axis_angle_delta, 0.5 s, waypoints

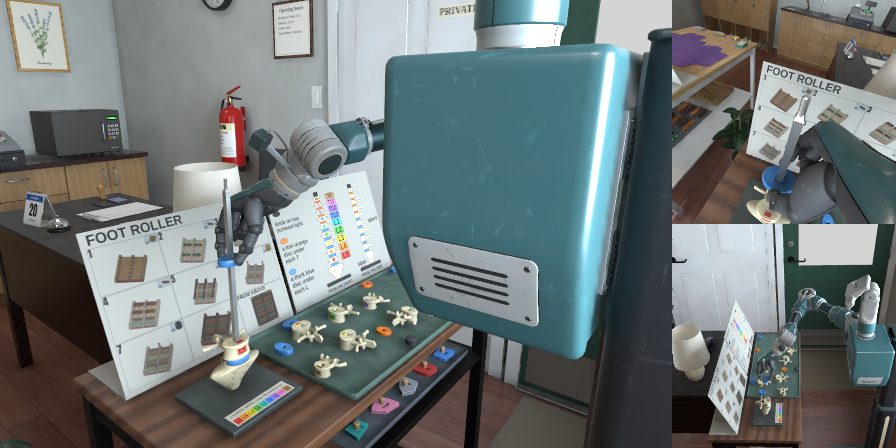R 496 -22 268, 0 44 -90, 100 1 0, 16, tips 15 26 124, 15 68 125, 6 45 62, -10 43 56, -22 41 51. Base. Camera -109 437 522, 62 -74 -27, -77 -64 -1

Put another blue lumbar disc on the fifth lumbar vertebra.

position: 0.0 -0.1 -10.2; rotation: -0.48 0.04 -0.88 0.2; gripper: 0.1; thumb: 0.1 1.0 -0.2; index: 0.1 -1.0 -0.2; middle: 0.0 0.0 0.0; ring: 0.0 0.0 0.0; little: 0.0 0.0 0.0
base: 0.0 0.0 0.0
